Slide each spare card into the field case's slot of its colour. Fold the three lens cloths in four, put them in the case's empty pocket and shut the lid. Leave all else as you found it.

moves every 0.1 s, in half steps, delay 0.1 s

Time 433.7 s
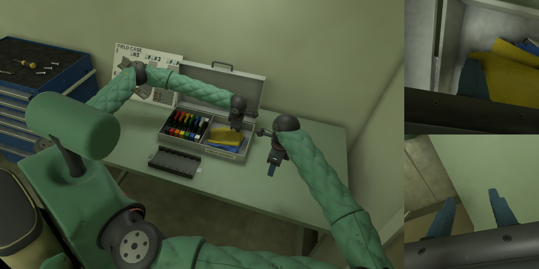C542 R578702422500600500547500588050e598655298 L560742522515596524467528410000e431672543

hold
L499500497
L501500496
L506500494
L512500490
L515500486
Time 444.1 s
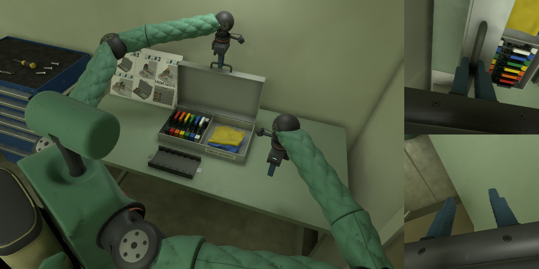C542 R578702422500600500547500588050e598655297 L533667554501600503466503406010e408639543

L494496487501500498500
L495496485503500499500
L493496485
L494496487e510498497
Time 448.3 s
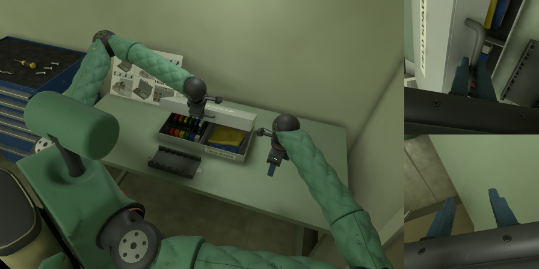C542 R578702422500600500547500588050e598655297 L510695490514590540470543415010e402636544

L487546470510502497500
L489546473507502498500
L490550475507502498500
L491548478507500498500
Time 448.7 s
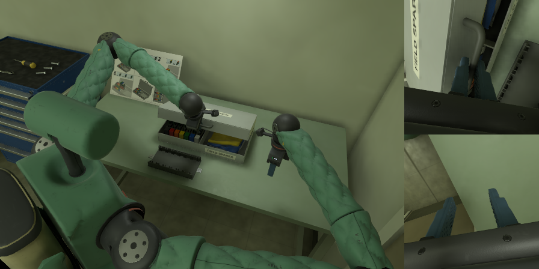C542 R578702422500600500547500588050e598655297 L508705485517588545470548418010e407639544

L492548480509500499500
L493546483507502498500e533520497
L495540485507502498500
L495530490
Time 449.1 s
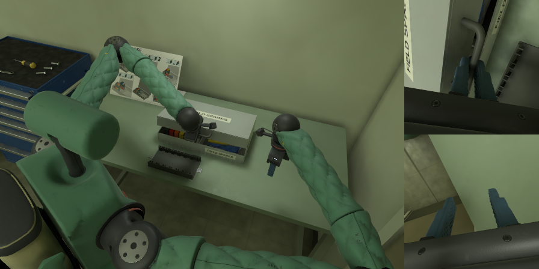C542 R578702422500600500547500588050e598655297 L507715481518585550472553420010e413643543

L496520492503502499500
L496510494502502501500
hold
hold
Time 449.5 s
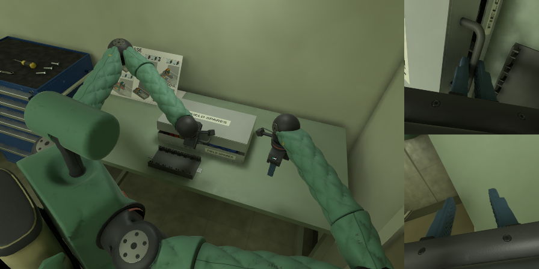C542 R578702422500600500547500588050e598655297 L506721480520583552472556422010e416645543

hold
L497496497
L498500495
L496506494502500501500
L496508494
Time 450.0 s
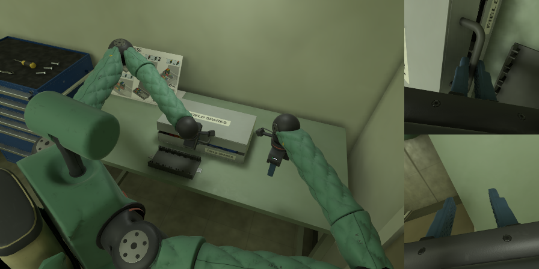C542 R578702422500600500547500588050e598655297 L506722480519583553472556422010e416645543

L496506494502502501500
L496506494
L496506494502502501500
L496506494
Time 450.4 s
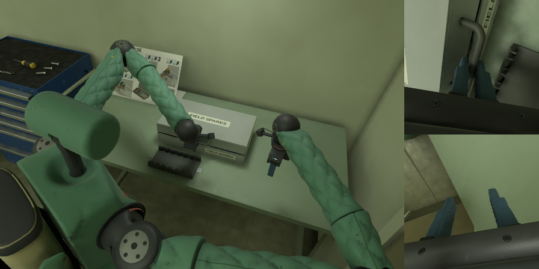C542 R578702422500600500547500588050e598655297 L506724479519582554472557423010e418647543

L496506494
L496506494502502501500
L496506494
L496504494
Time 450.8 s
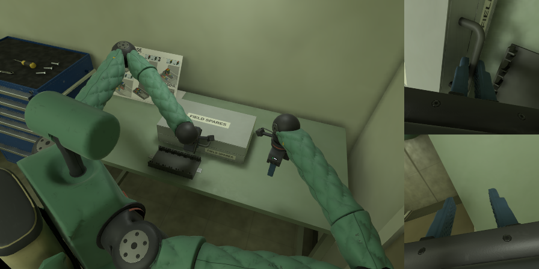C542 R578702422500600500547500588050e598655297 L506726479520581555472558424010e419648543

L496498499500500500500
L497498497
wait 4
L498498499500500500500
hold
hold
hold
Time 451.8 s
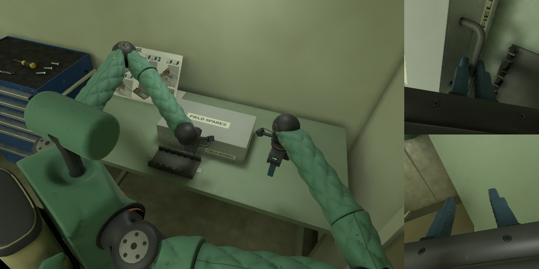C542 R578702422500600500547500588050e598655297 L506726479520581556473559424010e420648543

L497498501500500500500
hold
hold
hold
L498498499500500500523
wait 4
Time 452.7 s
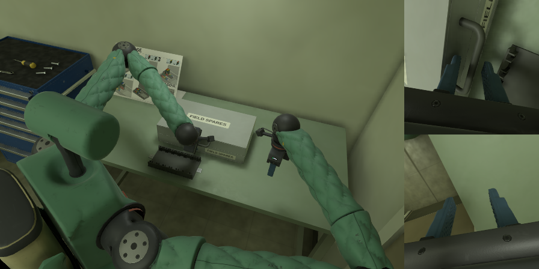C542 R578702422500600500547500588050e598655298 L506727479520581556473559424033e420648543

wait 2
L494490494497502501500
L491478484
L490466475
L489460471
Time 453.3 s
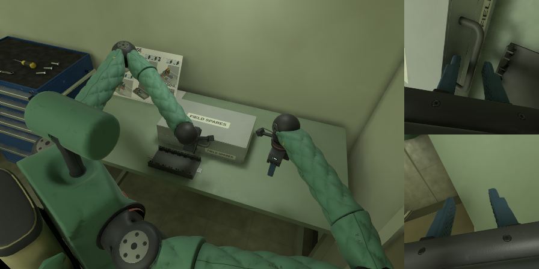C542 R578702422500600500547500588050e598655298 L505725478520581555472558424033e420647543

L486454469
L484450469
L481448470490500503500e491478497
L479450469478500509500e473484505
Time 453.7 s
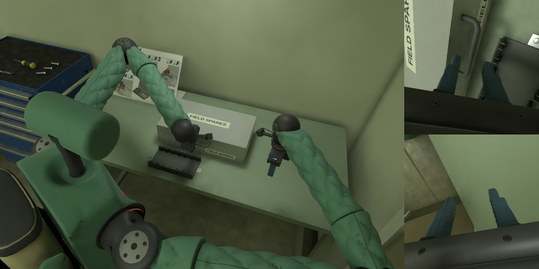C542 R578702422500600500547500588050e598655298 L503716472520581555472558424033e422642541

L477450468471500511500
L477450468469500510500
L477450470471500509500
L477450468471502509500
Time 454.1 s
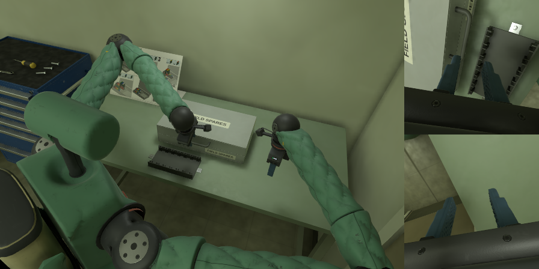C542 R578702422500600500547500588050e598655298 L499706465514591539469542415033e415639542

L477450470473502509500
L480456474478500509500
L484464479483500507500
L488474485486500503500
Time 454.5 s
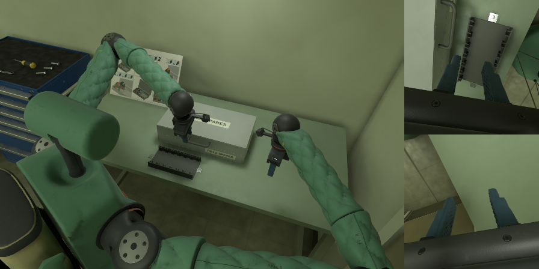C542 R578702422500600500547500588050e598655298 L495696459508597522466523409033e410639543

L490484492490500503500
hold
hold
hold
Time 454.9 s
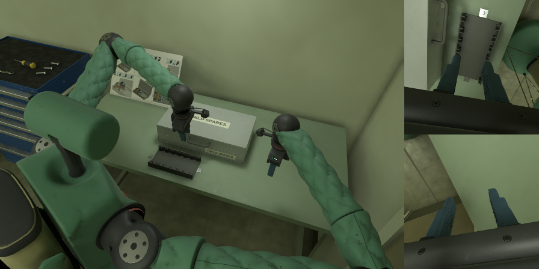C542 R578702422500600500547500588050e598655298 L494693457506599515465516408033e408639543

hold
L498498499
L498500499
hold
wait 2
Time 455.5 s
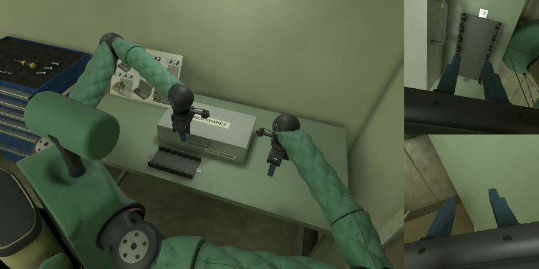C542 R578702422500600500547500588050e598655298 L494693457506599515465516408033e408639543

hold
hold
hold
hold
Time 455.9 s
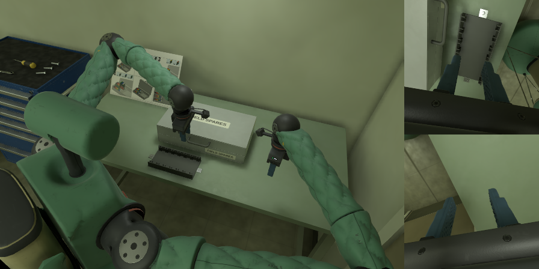C542 R578702422500600500547500588050e598655298 L494693457506599515465516408033e408639543

hold
hold
hold
hold
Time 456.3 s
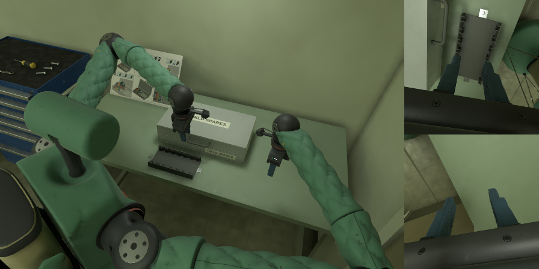C542 R578702422500600500547500588050e598655298 L494693457506599515465516408033e408639543

done
